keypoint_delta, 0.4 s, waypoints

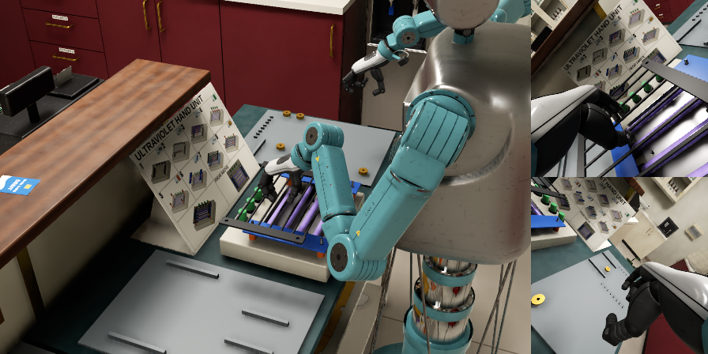R 270 867 1707, 0 100 0, -98 0 21, 34, tips 15 13 110, 15 81 111, 6 43 74. L 21 915 1267, 0 100 0, 92 0 -39, 27, tips 15 -27 124, 23 -68 125, 7 -68 125. Base. Camera 1070, -1 56 83, 100 2 0

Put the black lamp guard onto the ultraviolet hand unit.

R500500500496500501504500499t500499500i500500500m500500500 L553515543487499506516499494t501484496i499508498m499507498 B500500500
